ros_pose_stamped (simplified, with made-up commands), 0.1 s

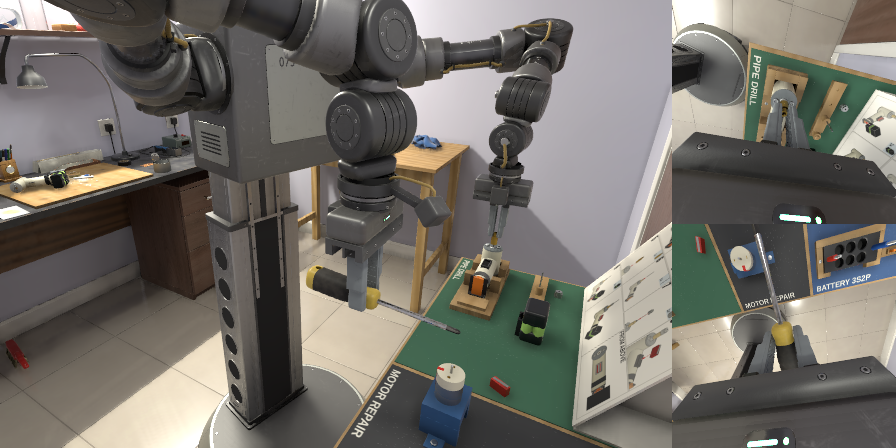R 458 -214 1011, 0 0 -100, 26 -97 0, 26. L 398 299 917, 1 1 -100, 97 26 1, 8. Base. Camera 744 -547 1291, -65 65 -39, 70 71 1
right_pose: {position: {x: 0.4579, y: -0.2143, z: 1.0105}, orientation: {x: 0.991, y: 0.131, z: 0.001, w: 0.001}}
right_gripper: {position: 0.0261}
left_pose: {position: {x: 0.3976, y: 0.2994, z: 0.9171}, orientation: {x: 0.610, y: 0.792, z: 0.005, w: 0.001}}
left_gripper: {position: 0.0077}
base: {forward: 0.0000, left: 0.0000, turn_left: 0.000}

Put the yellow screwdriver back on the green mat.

right_pose: {position: {x: 0.4612, y: -0.2128, z: 1.0099}, orientation: {x: 0.991, y: 0.131, z: -0.002, w: 0.002}}
right_gripper: {position: 0.0004}
left_pose: {position: {x: 0.3982, y: 0.3005, z: 0.9012}, orientation: {x: 0.609, y: 0.793, z: 0.001, w: -0.001}}
left_gripper: {position: 0.0004}
